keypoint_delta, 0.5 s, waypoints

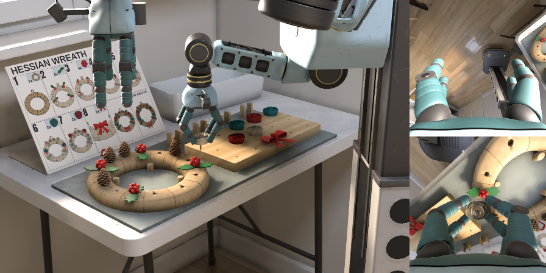R -19 630 1566, 0 100 1, -98 0 -21, 24, tips 20 -20 129, 19 20 130, -19 21 130, -19 -21 130. L -137 311 985, 0 100 0, -5 0 100, 112, tips 19 66 131, 19 -66 131, -19 -66 131, -19 66 131. Base. Camera 754, 0 37 93, 100 1 0

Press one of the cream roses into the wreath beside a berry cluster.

R490504450482501494511500500t499522490i500464479m500464480r500537479 L500500500500500499500500499 B500500500
